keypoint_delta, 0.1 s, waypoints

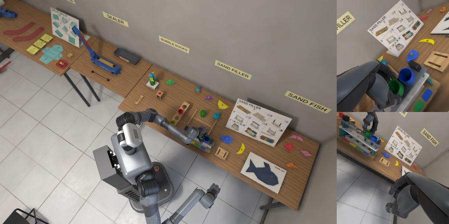R 224 1647 217, -1 100 0, 68 1 73, 22, tips 17 27 123, 25 66 125, 6 66 125, -13 40 67. L 187 1651 636, -2 100 -3, -74 -4 -67, 37, tips 17 -19 123, 26 -72 124, 6 -72 124, -14 -43 57. Base. Camera 1798, -4 89 46, 100 5 0

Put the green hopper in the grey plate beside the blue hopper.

R499500500498501496504501502t500500500i500500500m500500500r500500500 L500508501510501509489500490t501485497i499508498m500508498r500501501
